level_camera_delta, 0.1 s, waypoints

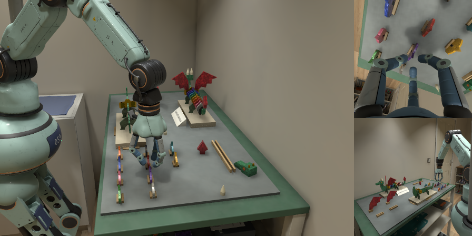R -72 432 705, 1 100 0, 98 0 19, 26, tips 0 -21 147, 18 10 146, -18 11 146. Base. Camera 514, 0 39 92, 100 -1 0

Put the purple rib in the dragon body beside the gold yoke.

R500520500500500500499i500500500m500499500 B500500500
